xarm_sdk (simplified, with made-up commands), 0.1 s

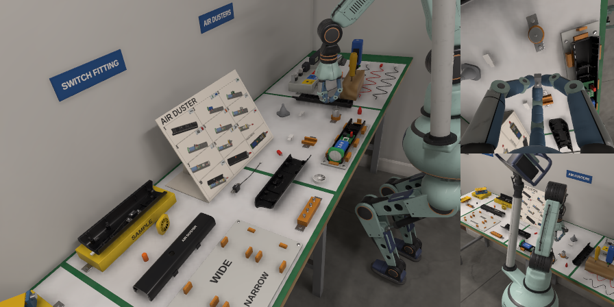R 286 207 919, 1 -4 -100, -83 55 -3, 8, tips 0 -12 146, 12 7 146, -9 6 146. Base. Camera -364 1242 1498, 65 -52 -55, -68 -72 -12
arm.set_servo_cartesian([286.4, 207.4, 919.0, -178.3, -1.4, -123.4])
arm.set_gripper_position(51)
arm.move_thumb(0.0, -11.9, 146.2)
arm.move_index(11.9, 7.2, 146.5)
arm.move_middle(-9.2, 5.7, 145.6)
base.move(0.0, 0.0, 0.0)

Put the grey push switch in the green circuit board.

arm.set_servo_cartesian([286.8, 207.4, 919.1, -178.4, -1.4, -123.6])
arm.set_gripper_position(0)
arm.move_thumb(0.0, 0.4, 139.8)
arm.move_index(-4.2, -4.6, 136.4)
arm.move_middle(4.1, -2.2, 137.3)
base.move(-4.8, 2.3, 0.0)
